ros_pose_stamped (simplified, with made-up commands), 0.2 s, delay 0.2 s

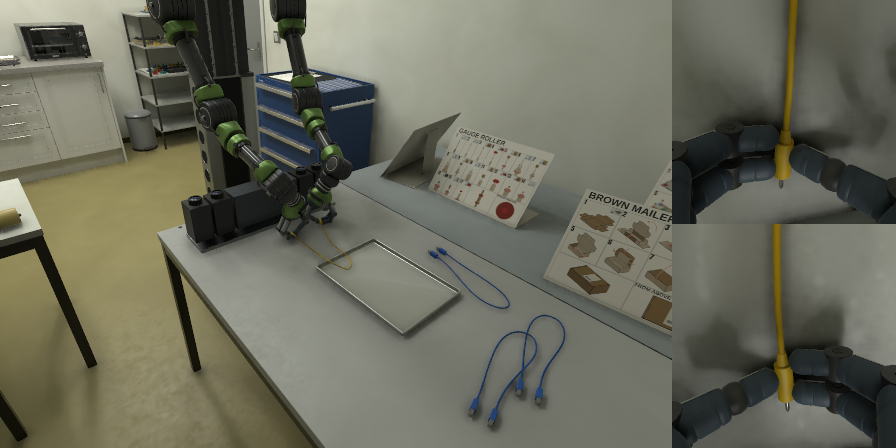R 558 -72 721, -6 -6 -100, 11 -99 5, 7, tips 0 -12 129, 12 12 131, -12 12 131. L 539 63 721, -4 7 -100, -40 -92 -5, 7, tips 0 12 129, 12 -12 131, -12 -12 131. Base. Camera 1581 -669 1479, -68 52 -51, 60 80 3
right_pose: {position: {x: 0.5583, y: -0.0719, z: 0.7209}, orientation: {x: 0.998, y: 0.054, z: -0.032, w: 0.028}}
right_gripper: {position: 0.0068}
right_thumb: {thumb_x: 0.0000, thumb_y: -0.0120, thumb_z: 0.1289}
right_index: {index_x: 0.0115, index_y: 0.0119, index_z: 0.1314}
right_middle: {middle_x: -0.0115, middle_y: 0.0119, middle_z: 0.1310}
left_pose: {position: {x: 0.5389, y: 0.0626, z: 0.7205}, orientation: {x: -0.979, y: 0.202, z: 0.026, w: 0.031}}
left_gripper: {position: 0.0067}
left_thumb: {thumb_x: 0.0000, thumb_y: 0.0120, thumb_z: 0.1286}
left_index: {index_x: 0.0115, index_y: -0.0119, index_z: 0.1313}
left_middle: {middle_x: -0.0115, middle_y: -0.0117, middle_z: 0.1312}
base: {forward: 0.0000, left: 0.0000, turn_left: 0.000}

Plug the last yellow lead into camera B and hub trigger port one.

right_pose: {position: {x: 0.5582, y: -0.0729, z: 0.7169}, orientation: {x: 0.998, y: 0.054, z: -0.033, w: 0.030}}
right_gripper: {position: 0.0000}
right_thumb: {thumb_x: 0.0000, thumb_y: -0.0082, thumb_z: 0.1262}
right_index: {index_x: 0.0115, index_y: 0.0075, index_z: 0.1283}
right_middle: {middle_x: -0.0115, middle_y: 0.0070, middle_z: 0.1279}
left_pose: {position: {x: 0.5384, y: 0.0634, z: 0.7167}, orientation: {x: -0.979, y: 0.201, z: 0.028, w: 0.032}}
left_gripper: {position: 0.0000}
left_thumb: {thumb_x: 0.0000, thumb_y: 0.0077, thumb_z: 0.1256}
left_index: {index_x: 0.0115, index_y: -0.0085, index_z: 0.1287}
left_middle: {middle_x: -0.0115, middle_y: -0.0077, middle_z: 0.1282}
base: {forward: -0.0001, left: 0.0000, turn_left: 0.000}
